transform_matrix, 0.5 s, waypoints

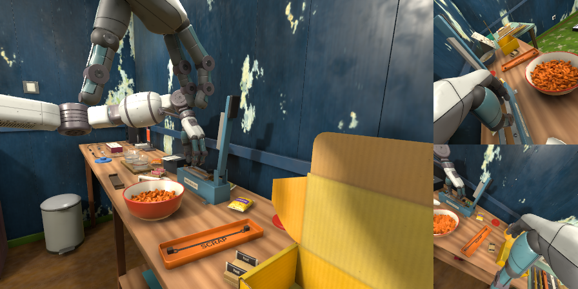R 578 -353 359, 0 0 -100, 100 0 0, 119, tips 21 -14 152, 30 130 154, 6 130 155. L 886 66 132, 0 1 -100, -5 100 1, 34, tips 22 -31 153, 33 -85 154, 9 -85 155. Base. Camera 472 -652 345, 58 79 -18, 81 -59 2
right matrix: 0.000 1.000 0.000 0.578 1.000 0.000 0.003 -0.353 0.003 0.000 -1.000 0.359; gripper: 0.119; thumb: 0.021 -0.014 0.152; index: 0.030 0.130 0.154; middle: 0.006 0.130 0.155
left matrix: -0.999 -0.050 0.000 0.886 -0.050 0.999 0.005 0.066 0.000 0.005 -1.000 0.132; gripper: 0.034; thumb: 0.022 -0.031 0.153; index: 0.033 -0.085 0.154; middle: 0.009 -0.085 0.155
base: 0.000 0.000 0.000

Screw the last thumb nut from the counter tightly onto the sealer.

right matrix: 0.000 1.000 0.000 0.577 1.000 0.000 0.000 -0.353 0.000 0.000 -1.000 0.359
left matrix: -0.700 -0.714 -0.001 0.805 -0.714 0.700 -0.007 0.130 0.006 -0.005 -1.000 0.129
